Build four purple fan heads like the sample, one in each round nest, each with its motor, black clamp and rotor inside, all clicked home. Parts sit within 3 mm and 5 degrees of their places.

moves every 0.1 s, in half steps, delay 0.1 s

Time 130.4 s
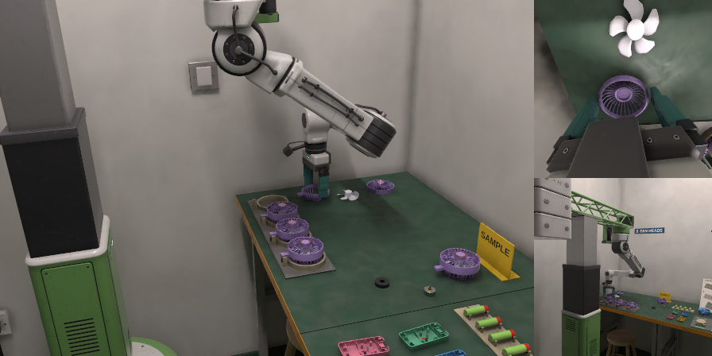C522 R532664614500600500535500406094e558593536

R500502500
R500500500500500500490
hold
R498500500
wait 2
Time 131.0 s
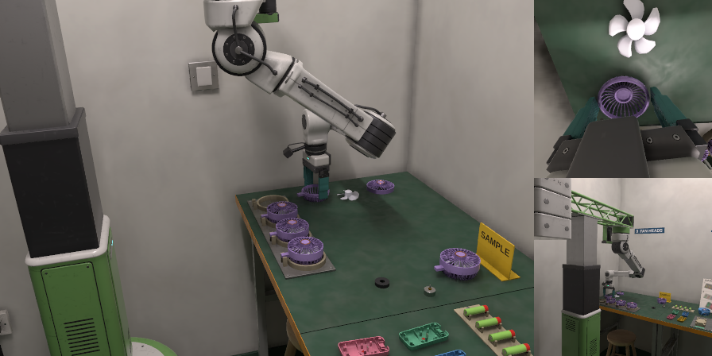C522 R532665614500600500535500406093e558594536

hold
hold
hold
R495484497500500500496e499500496
R489468496e503496495
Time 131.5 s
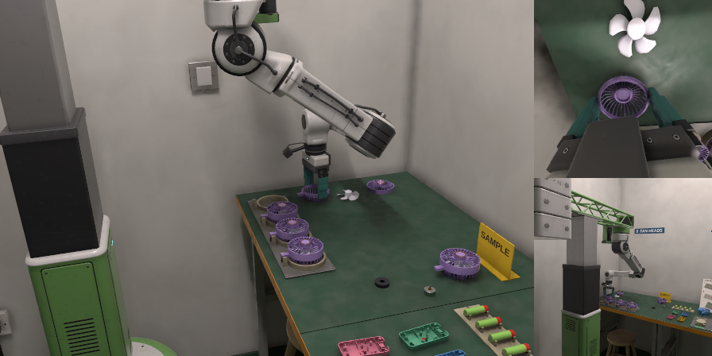C522 R532665613500600500535500406087e558594535

R472458489500502500500e503496495
R452460482500506500500e502500498
R430468474500508500500e493512497
R417480468498508500500e486520500
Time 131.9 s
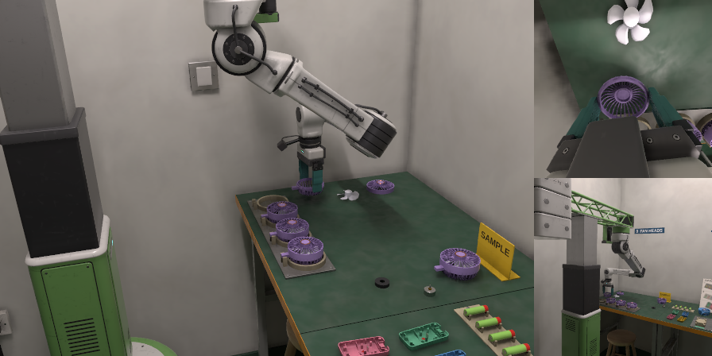C522 R526658611500600500533500406087e558593535

R410492463498508500500e476528502
R411502465500510500500e472530503
R420508469500508500500e472530503
R437512476500506500500e476526504
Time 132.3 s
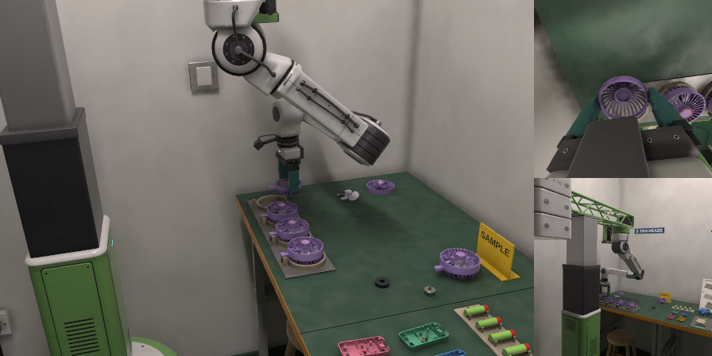C522 R508656604500600500527500404087e554599535

R459512485500504500500
R474512490
R487506494500502502500
hold
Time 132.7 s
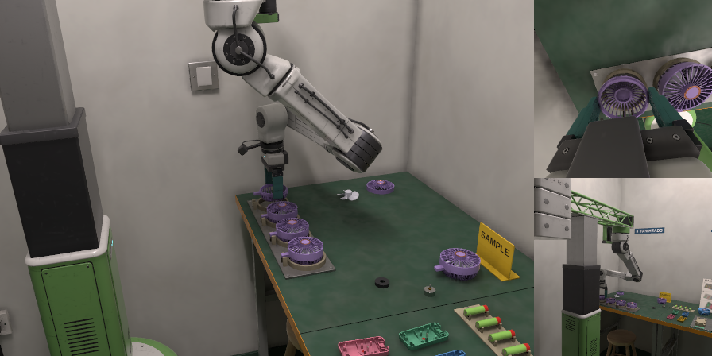C522 R498658601501600500524500403087e550603536

hold
hold
R500512500
R500522500
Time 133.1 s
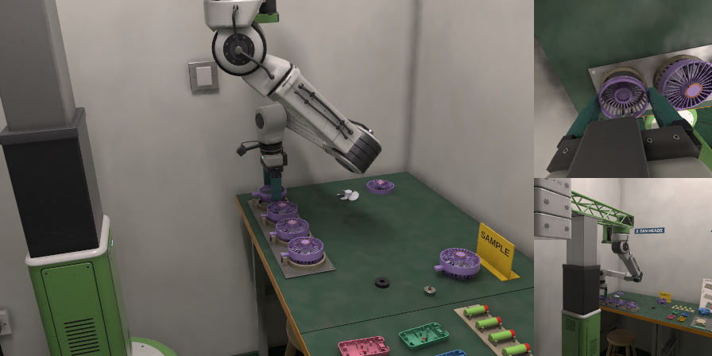C522 R498658601500600501523501403087e550603535

R500522500
R500516500
R500512498
R500510500
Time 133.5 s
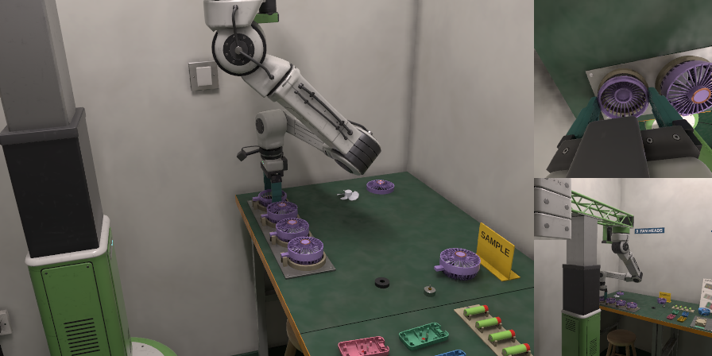C522 R498663600500600500523500403087e549604535

R500506500500502500500
hold
R500502500500500500500
hold
hold
R500500500500500500510
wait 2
